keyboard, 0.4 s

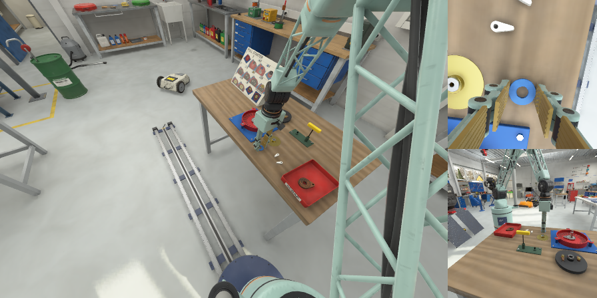R 217 672 562, 0 100 0, -86 0 -52, 42. Base. Camera 697, 0 78 62, 100 0 0

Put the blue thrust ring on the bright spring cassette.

> r25 w19 x10
